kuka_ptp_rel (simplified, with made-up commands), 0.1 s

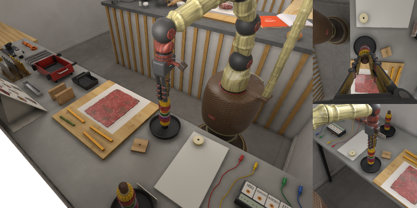R joints 0 9 18 78 0 76 71, 619 5 227, 0 0 -100, 94 33 0, 24. Torso joints 96. Base. Camera 1024 493 759, -43 -59 -68, -78 62 -4

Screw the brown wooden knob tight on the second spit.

PTP_REL {A1 0.01, A2 0.01, A3 0.01, A4 -0.01, A5 0.02, A6 -0.03, A7 12.79}
GRIP(0.0)
